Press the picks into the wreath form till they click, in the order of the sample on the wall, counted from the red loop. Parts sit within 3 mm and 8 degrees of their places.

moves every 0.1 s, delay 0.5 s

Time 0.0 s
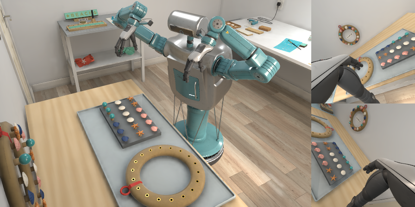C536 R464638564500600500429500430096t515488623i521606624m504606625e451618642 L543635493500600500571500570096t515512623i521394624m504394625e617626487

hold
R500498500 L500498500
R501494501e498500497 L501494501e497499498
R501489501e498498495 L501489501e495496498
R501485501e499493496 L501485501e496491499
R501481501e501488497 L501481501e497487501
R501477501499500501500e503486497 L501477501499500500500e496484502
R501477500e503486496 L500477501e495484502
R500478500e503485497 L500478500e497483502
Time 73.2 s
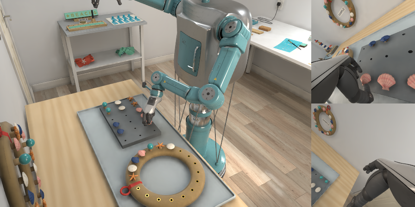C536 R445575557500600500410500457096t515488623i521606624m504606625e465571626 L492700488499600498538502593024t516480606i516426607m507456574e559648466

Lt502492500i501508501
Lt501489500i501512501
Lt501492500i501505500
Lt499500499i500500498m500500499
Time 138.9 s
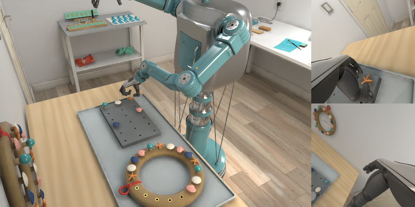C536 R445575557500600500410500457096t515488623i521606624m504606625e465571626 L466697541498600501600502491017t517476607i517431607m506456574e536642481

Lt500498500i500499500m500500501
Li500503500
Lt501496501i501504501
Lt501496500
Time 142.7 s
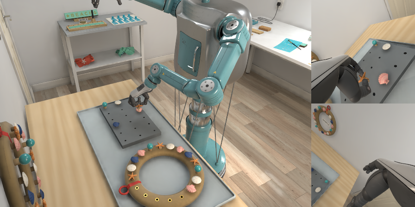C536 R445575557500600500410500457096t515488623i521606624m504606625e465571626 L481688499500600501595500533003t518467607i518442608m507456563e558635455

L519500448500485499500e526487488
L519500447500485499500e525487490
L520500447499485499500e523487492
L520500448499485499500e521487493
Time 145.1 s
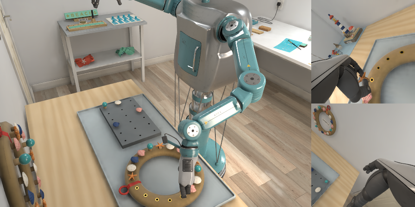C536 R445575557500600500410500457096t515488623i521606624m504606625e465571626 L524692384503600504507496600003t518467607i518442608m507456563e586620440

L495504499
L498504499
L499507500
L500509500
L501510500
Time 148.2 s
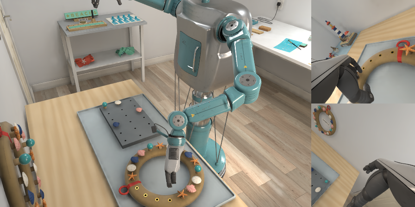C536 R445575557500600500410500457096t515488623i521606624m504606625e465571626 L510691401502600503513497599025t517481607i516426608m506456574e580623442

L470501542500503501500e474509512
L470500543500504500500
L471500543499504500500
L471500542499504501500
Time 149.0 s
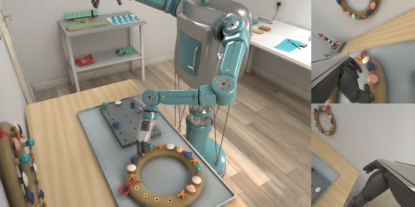C536 R445575557500600500410500457096t515488623i521606624m504606625e465571625 L484691438501600501524499597025t517481607i516426608m506456575e560630451

L471500542500503501500e471502529
L471500541500504501500e472500531
L474500538499504500500e475499530
L478500533499503500500
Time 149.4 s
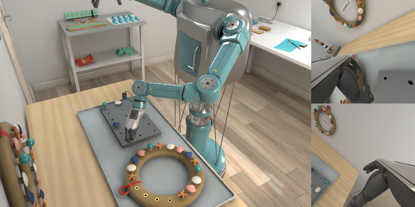C536 R445575557500600500410500457096t515488623i521606624m504606625e465571626 L471691457501600500530500595025t517481607i516426608m506456575e547633461

L483502524500502501500
L489503516500502501500
L495503508
hold
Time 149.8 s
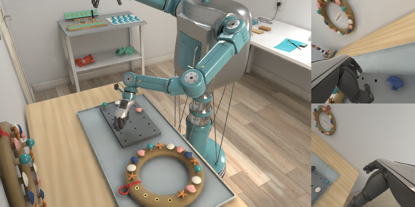C536 R445575557500600500410500457096t515488623i521606624m504606625e465571626 L459691475500600499535501594025t517481607i516426608m506456575e535633474

hold
hold
L500506499
L500513499
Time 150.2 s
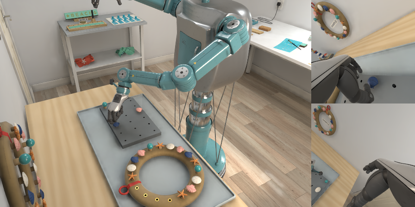C536 R445575557500600500410500457096t515488623i521606624m504606625e465571626 L453692484499600499538502593025t517481607i516426608m506456575e530633481

L500517500
L500517500
L500513500
L500508500
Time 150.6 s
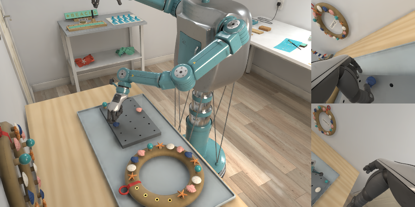C536 R445575557500600500410500457096t515488623i521606624m504606625e465571626 L452693484499600499538502592025t517481607i516426608m506456575e530633481

L500504500
hold
hold
hold
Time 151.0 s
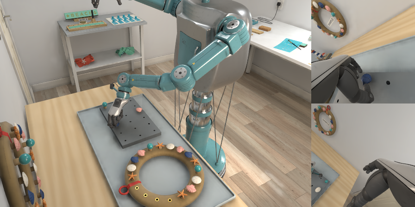C536 R445575557500600500410500457096t515488623i521606624m504606625e465571626 L452700484499600499538501592025t517481607i516426608m506456575e530636484

Lt500495500i501506500
Lt501489500i502511500
Li501511500
Lt501493500i500503500
Lt500503499i500501498m500500499
Lt499501498i500503497m501500497
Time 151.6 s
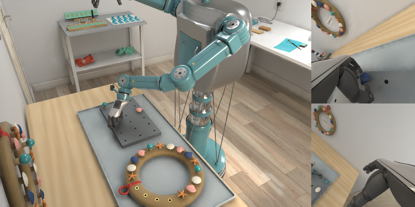C536 R445575557500600500410500457096t515488623i521606624m504606625e465571626 L452701484499600499538502592023t517480607i517427608m506456575e530636485

hold
Lt499499500i500503500m500500497
L501499500t500498500m500500497
L500498500m500500497
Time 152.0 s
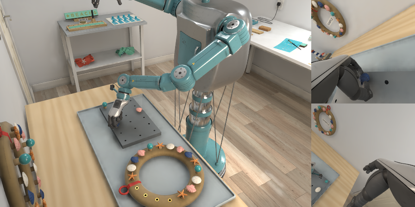C536 R445575557500600500410500457096t515488623i521606624m504606625e465571626 L452701484499600499538502592014t517474607i517433609m506456574e530636485

L500495500m500500497
L500490500m500500497
L500486500
L500483500
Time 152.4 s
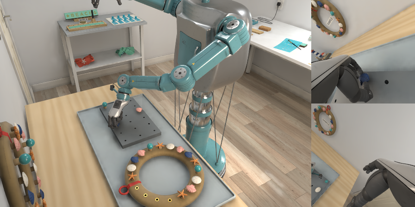C536 R445575557500600500410500457096t515488623i521606624m504606625e465571626 L452701484499600499538502592015t517475606i517434607m506456571e530636485

L500486500
L500493500
hold
hold
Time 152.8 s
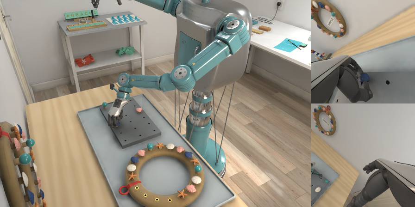C536 R445575557500600500410500457096t515488623i521606624m504606625e465571626 L452698484499600499538502592015t517475607i517434608m506456567e530635483

hold
L501492498e499494494
L503485494
L509487483500498500500
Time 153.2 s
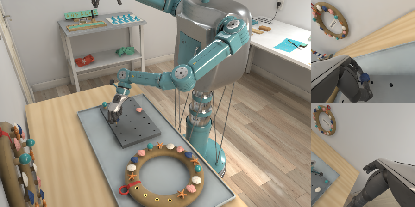C536 R445575557500600500410500457096t515488623i521606624m504606625e465571626 L452693484499600499538502592015t517475607i517434608m506456566e530634482

L517494472500496500500
L522498462500495500500
L524499457500494500500
L525500456500494500500e524497472
L526500456500494499500e524496474
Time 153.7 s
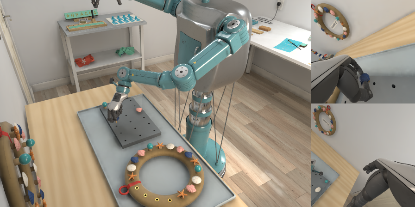C536 R445575557500600500410500457096t515488623i521606624m504606625e465571626 L453689482499600498538502593015t517475607i517434608m506456566e532632477

L526500455500494499500e525496476
L526501455500494500500e525496478
L525500455500494500500e525495480
L526500456500494500500e524495482
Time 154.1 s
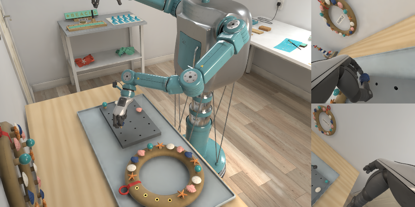C536 R445575557500600500410500457096t515488623i521606624m504606625e465571626 L463688466499600498530502595015t517475607i517434608m506456566e541632465

L526500456500494500500e523494484
L525500456500494500500
L526500456500494500500
L526500455500494500500
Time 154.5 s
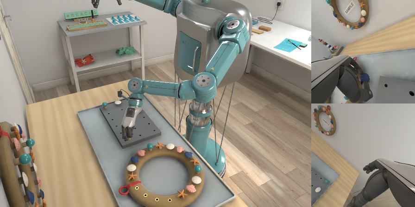C536 R445575557500600500410500457096t515488623i521606624m504606625e465571626 L474688446499600498522502598015t517475607i517434608m506456566e552630455

L525500455499494500500
L525500456499494500500
L526500456500494500500e513491492
L526500455500494500500
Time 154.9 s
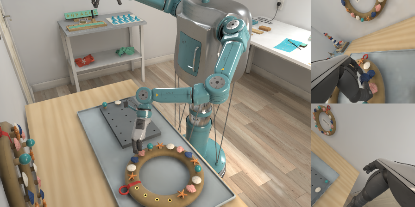C536 R445575557500600500410500457096t515488623i521606624m504606625e465571626 L485688427500600499513501599015t517475607i517434608m506456566e562628449

L526499455500494500500
L525500457500494500500
L522501461499494500500
L519504468499495500500
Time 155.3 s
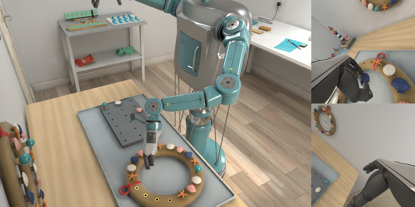C536 R445575557500600500410500457096t515488623i521606624m504606625e465571626 L496689407500600498504502600015t517475607i517434608m506456566e569625445

L513508478i501503498m500500499
L507511487500498500500
L503508495
Lm500499499
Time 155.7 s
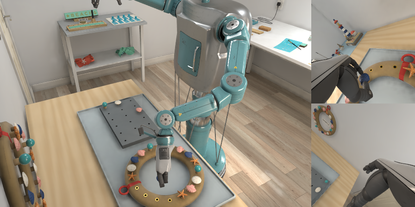C536 R445575557500600500410500457096t515488623i521606624m504606625e465571626 L507689388500600499494501600015t517475607i517434608m506456566e570623444

L500500500499500500500
hold
L500501500
L500504500
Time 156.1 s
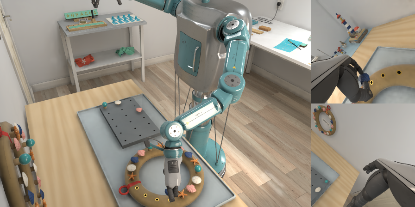C536 R445575557500600500410500457096t515488623i521606624m504606625e465571626 L512692379500600499490501599015t517475607i518434607m506456566e568624445

L500508501i500503499
L500509501
L500510500m500501501
L500510500
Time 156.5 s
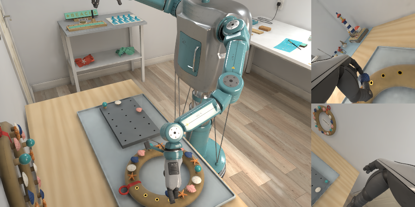C536 R445575557500600500410500457096t515488623i521606624m504606625e465571626 L512692379500600498490502599015t517475607i518434607m506455565e568624445

L500511500
L501512501
L502512501
L502511501
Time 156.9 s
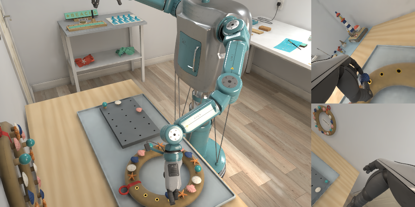C536 R445575557500600500410500457096t515488623i521606624m504606625e465571626 L512695379500600498490502599015t517475607i517434608m506455565e566626446

hold
hold
L501505500i500502500
L500501499i500501500
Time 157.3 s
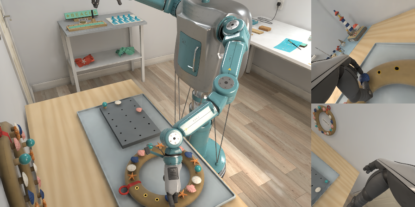C536 R445575558500600500410500457096t515488623i521606624m504606625e465571626 L512699380500600498490502599015t517474606i517434607m506456566e564627448

L500500499t500501500i500499500
Lt500502500i500498500
Lt500503501i500497500
L500499500t500504501i500496500
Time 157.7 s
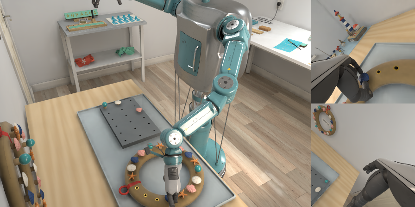C536 R445575558500600500410500457096t515488623i521606624m504606625e465571626 L511699380500600497490502599015t517474605i517433607m506456566e564627448

L500497500t498507501i499494500m500500503
L500494500t499504500m500500506
L499488503500501500500m500500506
L497483508500503500500m500500505
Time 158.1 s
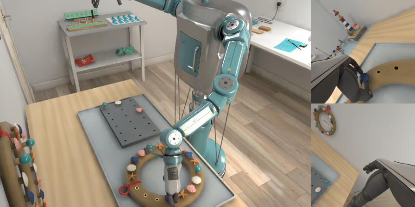C536 R445575557500600500410500457096t515488623i521606624m504606625e465571626 L511699379500600498490502599017t517476605i517432607m506456566e564627447

L492482519500506500500e518490490
L487485531501509500500m500500502
L483491541501511500500
L480496548501512500500
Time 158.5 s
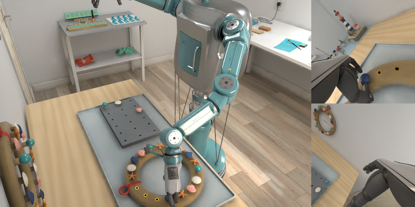C536 R445575557500600500410500457096t515488623i521606624m504606625e465571626 L511697380500600498490502599025t516481606i517426607m506456570e566626446

L478498551500512500500
L478500551500512500500
L478500551501513500500e496503502
L478500551501513500500e492503503
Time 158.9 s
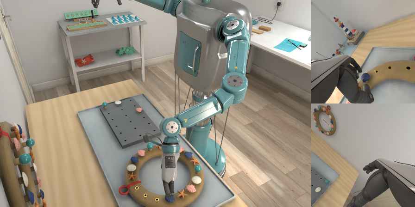C536 R445575557500600500410500457096t515488623i521606624m504606625e465571626 L507690390500600498501502600025t516481606i516426607m506456574e574623443

L478500550500512500500e489505505
L478501551500512500500
L478500551501513500500
L479501551501513500500
